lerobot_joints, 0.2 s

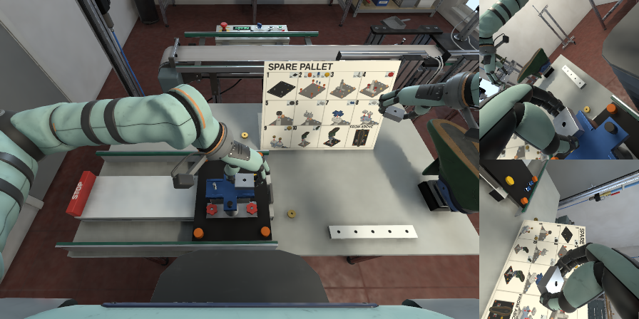R joints 16 83 -10 111 106 -60 -27, 465 -377 282, 36 -19 -91, 50 87 1, 36, tips 13 16 104, 19 65 105, 5 64 105. L joints 65 42 -60 130 94 -77 30, 296 -15 254, 0 0 -100, -3 100 0, 35, tips 11 -13 105, 20 -60 106, 6 -60 105. Torso joints 318. Base. Head 0 54. Camera 93 -2 654, 54 0 -84, 0 -100 0
{"right_j1.pos": 16.5, "right_j2.pos": 83.3, "right_j3.pos": -9.8, "right_j4.pos": 111.0, "right_j5.pos": 105.8, "right_j6.pos": -59.9, "right_j7.pos": -26.7, "right_grip.pos": 44, "right_thumb_x.pos": 13.0, "right_thumb_y.pos": 16.2, "right_thumb_z.pos": 104.3, "right_index_x.pos": 18.8, "right_index_y.pos": 65.0, "right_index_z.pos": 104.8, "right_middle_x.pos": 5.4, "right_middle_y.pos": 63.8, "right_middle_z.pos": 104.9, "left_j1.pos": 65.0, "left_j2.pos": 41.7, "left_j3.pos": -60.2, "left_j4.pos": 129.6, "left_j5.pos": 94.2, "left_j6.pos": -76.6, "left_j7.pos": 29.8, "left_grip.pos": 43, "left_thumb_x.pos": 11.4, "left_thumb_y.pos": -12.5, "left_thumb_z.pos": 104.5, "left_index_x.pos": 19.8, "left_index_y.pos": -59.7, "left_index_z.pos": 105.6, "left_middle_x.pos": 5.7, "left_middle_y.pos": -60.2, "left_middle_z.pos": 105.3, "t1.pos": 318.0, "forward.pos": 0.0, "left.pos": 0.0, "turn_left.pos": 0.0, "pan.pos": 0.1, "tilt.pos": 54.3}

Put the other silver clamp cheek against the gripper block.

{"right_j1.pos": 16.5, "right_j2.pos": 83.3, "right_j3.pos": -9.8, "right_j4.pos": 111.1, "right_j5.pos": 105.8, "right_j6.pos": -60.0, "right_j7.pos": -26.6, "right_grip.pos": 25, "right_thumb_x.pos": 13.4, "right_thumb_y.pos": 27.2, "right_thumb_z.pos": 102.3, "right_index_x.pos": 19.1, "right_index_y.pos": 62.1, "right_index_z.pos": 104.8, "right_middle_x.pos": 4.9, "right_middle_y.pos": 56.0, "right_middle_z.pos": 102.9, "left_j1.pos": 64.8, "left_j2.pos": 41.6, "left_j3.pos": -60.2, "left_j4.pos": 128.9, "left_j5.pos": 95.2, "left_j6.pos": -76.4, "left_j7.pos": 27.4, "left_grip.pos": 25, "left_thumb_x.pos": 13.4, "left_thumb_y.pos": -30.5, "left_thumb_z.pos": 101.5, "left_index_x.pos": 18.8, "left_index_y.pos": -50.7, "left_index_z.pos": 103.6, "left_middle_x.pos": 5.0, "left_middle_y.pos": -51.9, "left_middle_z.pos": 103.0, "t1.pos": 318.0, "forward.pos": 0.0, "left.pos": 0.0, "turn_left.pos": 0.0, "pan.pos": 0.1, "tilt.pos": 54.3}
